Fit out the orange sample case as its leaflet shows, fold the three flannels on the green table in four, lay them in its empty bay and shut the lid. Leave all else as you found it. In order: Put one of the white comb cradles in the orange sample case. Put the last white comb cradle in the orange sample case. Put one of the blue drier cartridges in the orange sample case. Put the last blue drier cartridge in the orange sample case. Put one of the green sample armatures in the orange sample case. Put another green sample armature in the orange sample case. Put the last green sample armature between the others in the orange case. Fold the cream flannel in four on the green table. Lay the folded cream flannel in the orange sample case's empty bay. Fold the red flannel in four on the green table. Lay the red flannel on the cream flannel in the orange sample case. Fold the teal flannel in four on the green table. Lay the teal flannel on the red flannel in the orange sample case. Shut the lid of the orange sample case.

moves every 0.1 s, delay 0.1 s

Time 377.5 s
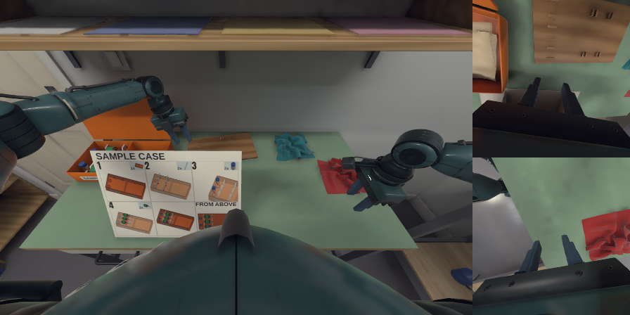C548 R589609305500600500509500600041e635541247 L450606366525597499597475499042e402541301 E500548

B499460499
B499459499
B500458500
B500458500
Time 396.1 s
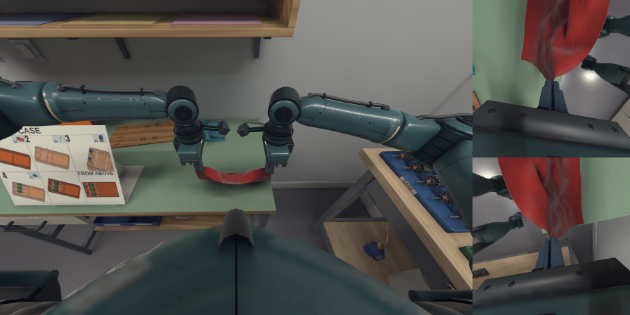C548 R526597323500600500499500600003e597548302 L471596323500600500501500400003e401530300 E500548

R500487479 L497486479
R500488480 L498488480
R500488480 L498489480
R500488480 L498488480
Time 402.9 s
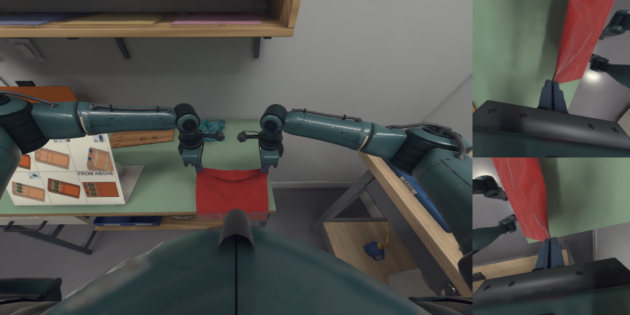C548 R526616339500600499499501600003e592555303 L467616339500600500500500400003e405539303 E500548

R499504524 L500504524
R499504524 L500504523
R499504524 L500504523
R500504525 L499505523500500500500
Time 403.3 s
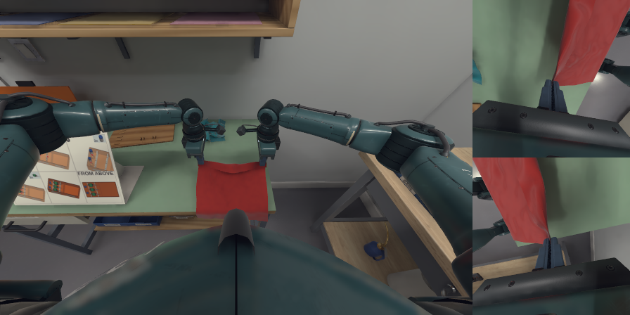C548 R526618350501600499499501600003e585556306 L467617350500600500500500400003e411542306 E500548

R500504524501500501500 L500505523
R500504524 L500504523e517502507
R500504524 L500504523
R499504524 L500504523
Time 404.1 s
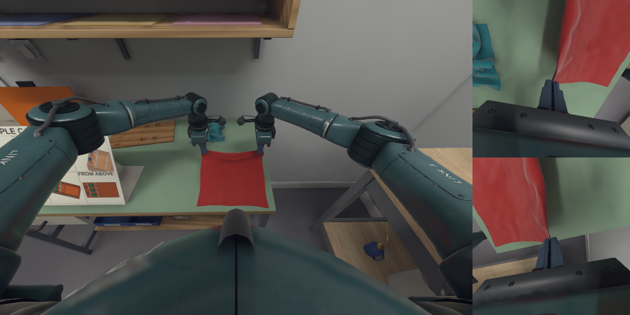C548 R526621366500600500499500600003e574556309 L467621366500600500500500400003e423546309 E500548

R500500500
hold
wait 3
R501500495 L500500495
R501501491 L499501491
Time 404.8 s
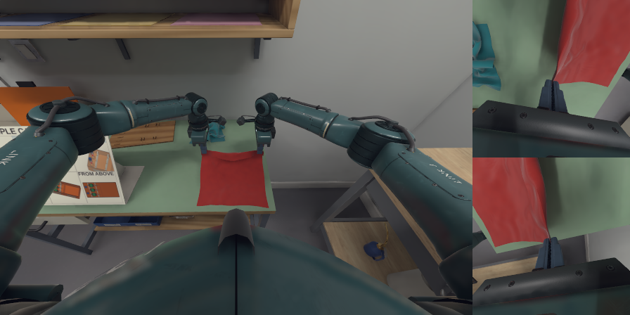C548 R526621366500600500499500600003e574556309 L467621366500600500500500400003e423546310 E500548

R502501488 L499501488
R501501487 L500501488
R502501488 L500501488
R501502488 L500501488
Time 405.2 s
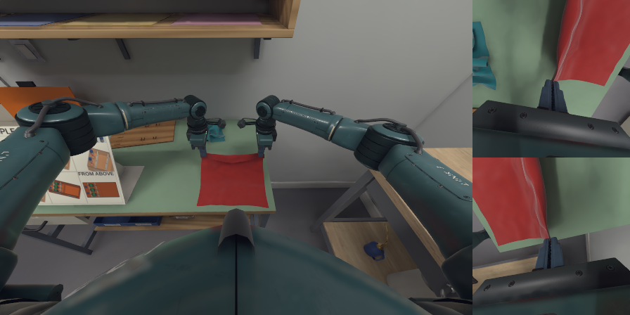C548 R527621361500600500499500600003e579557308 L467621361500600500500500400003e418546308 E500548

R501501488e510498498 L500501488
R501501488 L500501488e493496498
R502500489 L500501489
R501501488 L500500489
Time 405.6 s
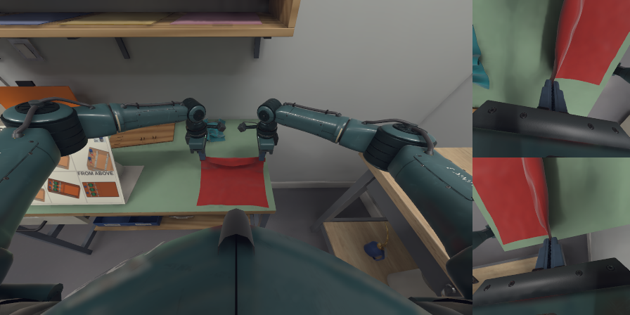C548 R527621357500600500499500600003e582556307 L467621357500600500500500400003e416545307 E500548

R501501487499500500500 L500501488
R501501488 L500501488
R501502487 L499502487
R501504485 L499504486
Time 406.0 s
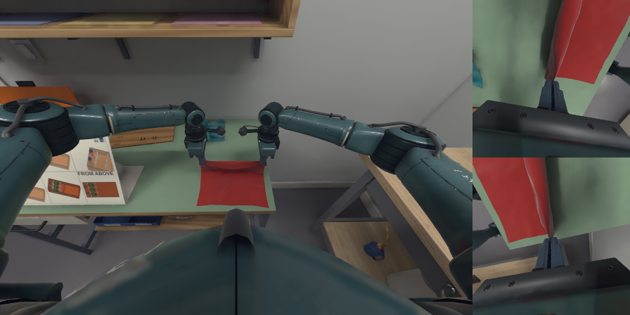C548 R528622352500600500499500600003e586557305 L467622351500600500500500400003e412544306 E500548

R500505484 L500505485
R500505484 L500505485
R501505484 L500505486
R500505484 L500505486
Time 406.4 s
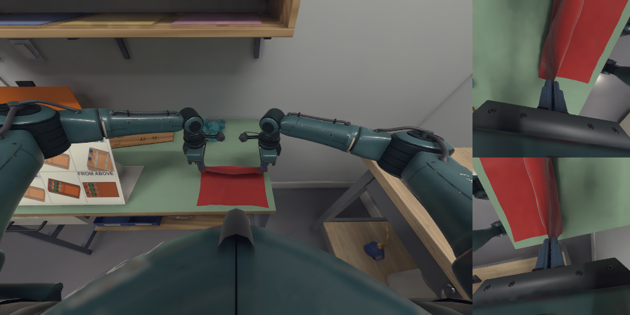C548 R528624346500600500499500600003e589558304 L467624346500600500500500400003e410544305 E500548

R500506487 L500506488
R500508490 L500508490
R500509491 L500509491
R500509491 L500509491
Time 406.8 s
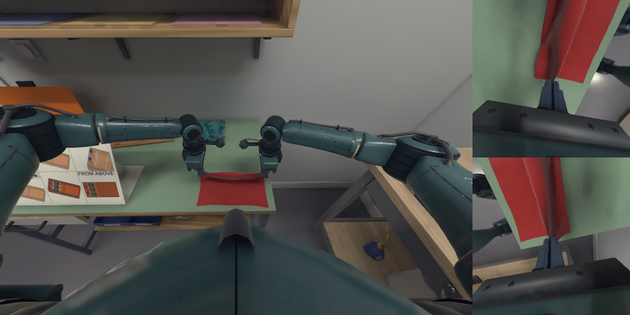C548 R528626340500600500499500600003e591560302 L467626341500600499500499400003e408545304 E500548

R500508491 L500508491501500500500e498500499
R501508491 L500508492
R501508491 L500508492
R500508491 L500508492
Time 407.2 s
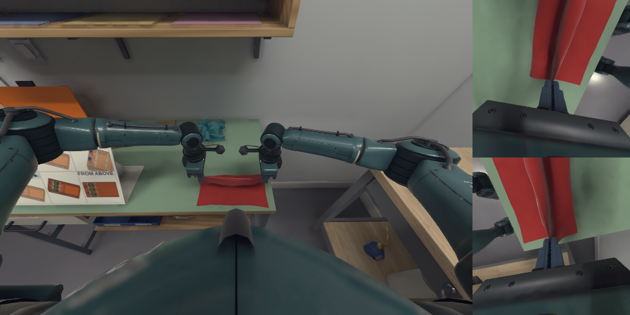C548 R528630336500600500499500600003e592562301 L467630337500600500500500400003e407546303 E500548

R499509492 L500508493
R500510493 L500509494
R500510494 L500510494
R500509494 L500510494
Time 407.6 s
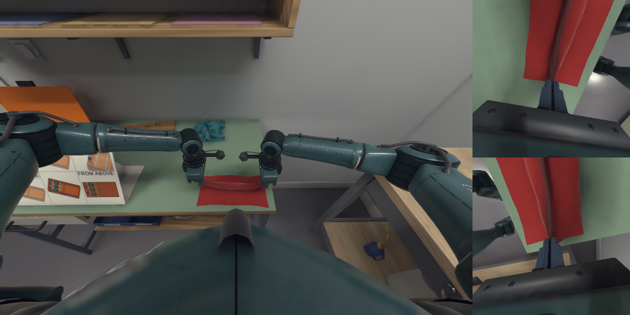C548 R528634333500600500499500600003e593564299 L467634334500600500500500400003e406548302 E500548

R500509494 L500509494
R500509495 L500509495
R500508496 L500508497
R500507498 L500508498
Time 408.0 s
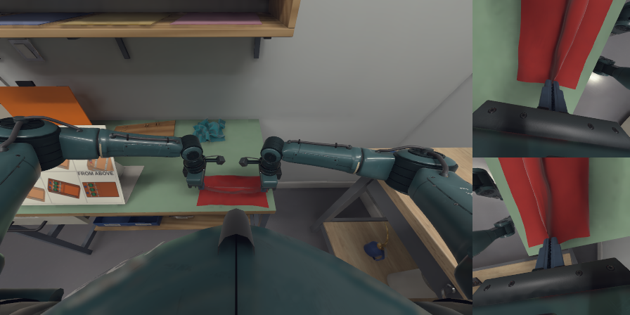C548 R528637331500600500499500600003e593566299 L467637331500600500500500400003e406550302 E500548

R500507499 L500507499
R500507500 L500507499
R500507499 L500506500
R500507499e499500501 L500506499
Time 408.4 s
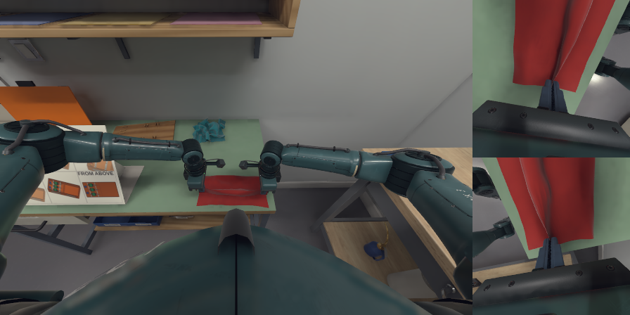C548 R528640330500600500499500600003e593567298 L467640331500600500500500400003e407552302 E500548

L500504499
hold
hold
R500502501 L499502501
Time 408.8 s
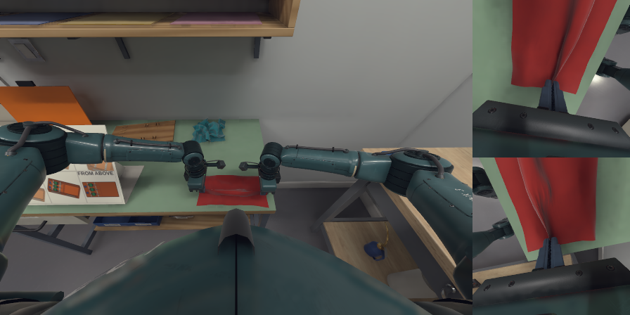C548 R528641330500600500499500600003e593567299 L467641331500600500500500400003e407552302 E500548

R500503502 L499503502
R500503502 L500503502
R500502502 L500503501
R500500502 L500502502
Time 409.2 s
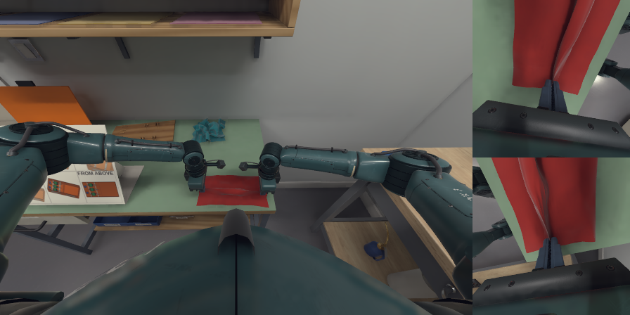C548 R528642331500600500499500600003e592567299 L467642332500600500500500400003e407553302 E500548

R500500502
R500501502 L500502502
R500502502
R500502502 L500502501
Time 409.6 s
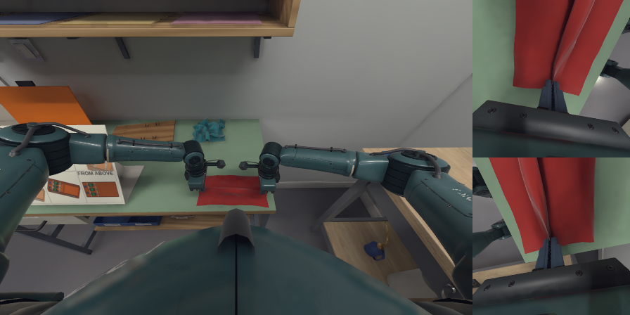C548 R528643331500600500499500600003e592567299 L467642332500600500500500400003e408553302 E500548

R500502502 L500502501
R500502501 L500503502
R500502501
hold
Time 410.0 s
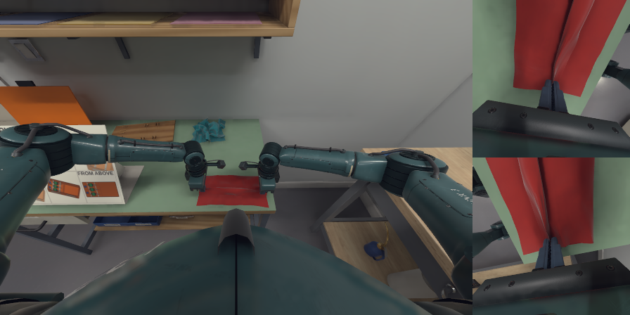C548 R528643332500600500499500600003e592568299 L467643333500600500500500400003e408554302 E500548

R500501500
hold
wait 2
R500500499500500500504 L500501500500500500510
R500500498500500500506 L500501499500500500507
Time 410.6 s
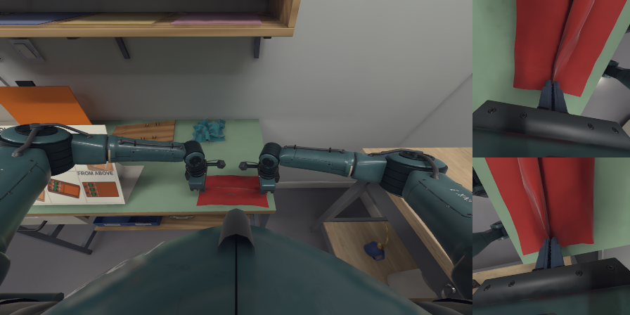C548 R528644332500600500499500600004e592568299 L467643333500600500500500400007e408554302 E500548

R500501498 L500501498
R501501498500500500504 L500501497500500500503
R501500498 L500501497
R501500498500500500504 L499501497500500500504
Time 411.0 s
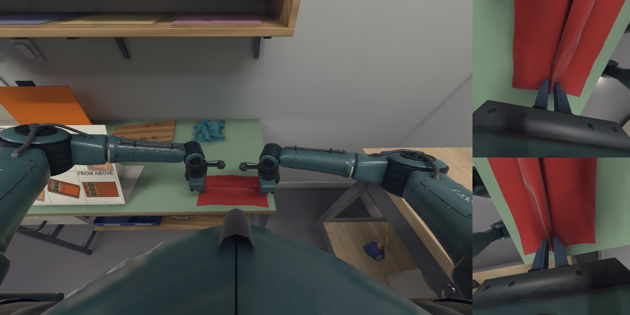C548 R528644331500600500499500600011e592568298 L467643332500600500500500400012e408554302 E500548

R500501497 L499501497
R500501497500500500504 L500501497500500500504
R500500496 L500500497
R500500497500500500504 L500500497500500500504
